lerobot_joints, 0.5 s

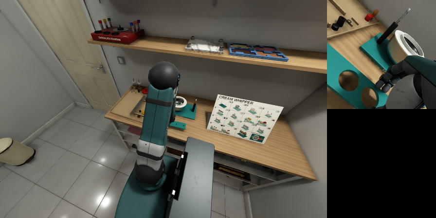R joints 86 29 139 -25 0, 103 -425 62, 1 -1 -100, 6 -100 2, 39, tips 15 19 125, 21 71 125, 4 74 125. Torso joints 704. Base. Head -70 47. Camera -33 97 796, 23 -64 -73, -94 -35 0
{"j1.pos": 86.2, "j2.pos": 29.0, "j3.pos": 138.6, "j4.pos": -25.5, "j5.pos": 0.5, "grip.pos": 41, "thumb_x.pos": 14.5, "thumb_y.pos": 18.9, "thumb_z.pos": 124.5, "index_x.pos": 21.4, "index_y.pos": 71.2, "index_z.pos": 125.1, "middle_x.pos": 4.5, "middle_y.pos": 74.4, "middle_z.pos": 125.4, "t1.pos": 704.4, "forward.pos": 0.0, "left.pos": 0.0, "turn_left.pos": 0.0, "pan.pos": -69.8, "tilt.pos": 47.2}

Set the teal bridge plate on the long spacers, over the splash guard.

{"j1.pos": 82.8, "j2.pos": 17.5, "j3.pos": 137.9, "j4.pos": -13.3, "j5.pos": 0.4, "grip.pos": 25, "thumb_x.pos": 17.5, "thumb_y.pos": 44.6, "thumb_z.pos": 118.2, "index_x.pos": 20.9, "index_y.pos": 56.2, "index_z.pos": 121.0, "middle_x.pos": 4.2, "middle_y.pos": 64.8, "middle_z.pos": 122.8, "t1.pos": 704.5, "forward.pos": -0.2, "left.pos": 0.0, "turn_left.pos": 0.0, "pan.pos": -69.8, "tilt.pos": 47.2}
